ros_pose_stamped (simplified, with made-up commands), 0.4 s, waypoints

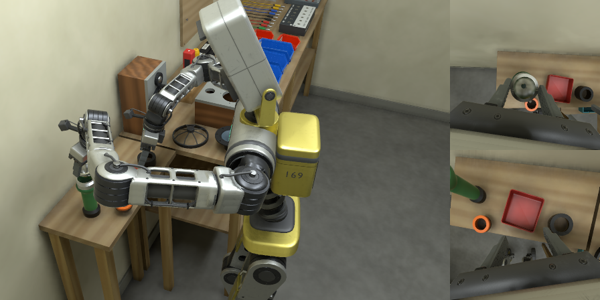R 415 -151 978, 31 6 -95, 18 -98 -1, 73. L 540 20 1052, 35 -15 -93, -38 -93 0, 55. Base. Camera 34 1005 1960, 7 -78 -62, -99 -13 4
right_pose: {position: {x: 0.4147, y: -0.1505, z: 0.9783}, orientation: {x: -0.983, y: -0.089, z: -0.161, w: 0.018}}
right_gripper: {position: 0.0730}
left_pose: {position: {x: 0.5401, y: 0.0199, z: 1.0524}, orientation: {x: 0.963, y: -0.190, z: 0.188, w: 0.038}}
left_gripper: {position: 0.0549}
base: {forward: 0.0000, left: 0.0000, turn_left: 0.000}

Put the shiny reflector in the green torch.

right_pose: {position: {x: 0.4145, y: -0.1501, z: 0.9786}, orientation: {x: -0.983, y: -0.089, z: -0.161, w: 0.019}}
left_pose: {position: {x: 0.5439, y: 0.0182, z: 1.0291}, orientation: {x: 0.963, y: -0.190, z: 0.189, w: 0.038}}
left_gripper: {position: 0.0510}
base: {forward: -0.0001, left: 0.0000, turn_left: 0.000}
